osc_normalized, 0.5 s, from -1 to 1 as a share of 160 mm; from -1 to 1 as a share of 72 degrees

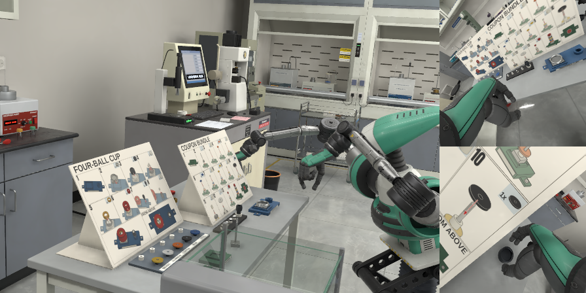R 650 -426 36, 1 0 -100, 99 -17 1, 52, tips 15 13 125, 24 81 126, 6 80 125, -10 40 67, -21 39 60. L 462 82 173, 0 1 -100, -98 21 0, 9, tips 15 -29 125, 15 -64 125, 6 -44 74, -10 -40 66, -21 -39 60. Base. Camera 969 1603 612, -13 -97 -20, -99 11 7

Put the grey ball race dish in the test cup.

[0.002, 0.001, -0.083, 0.000, 0.000, 0.000, -0.09, 0.000, 0.000, 0.000, 0.000, 0.000, 0.000, 0.000, 0.000, 0.000, 0.000, 0.000, 0.000, 0.000, 0.000, 0.000, -0.001, 0.001, -0.003, 0.000, 0.000, 0.000, 0.79, 0.000, 0.000, 0.000, 0.000, 0.000, 0.000, 0.000, 0.000, 0.000, 0.000, 0.000, 0.000, 0.000, 0.000, 0.000, 0.000, 0.000, 0.000]
